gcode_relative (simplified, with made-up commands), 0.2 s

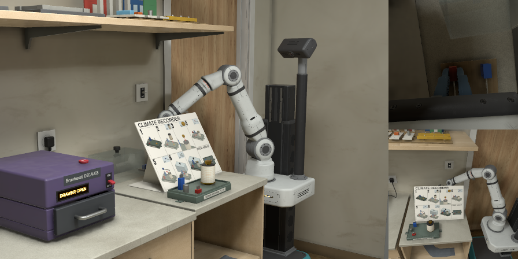R 553 -261 27, 33 0 -94, -2 -100 -1, 14. Camera 2297 1236 555, -80 -58 -15, -59 81 0

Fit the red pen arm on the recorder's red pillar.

G91 G1 X0.1 Y0.0 Z5.4 A0.0 B0.0 C0.0 S9.2
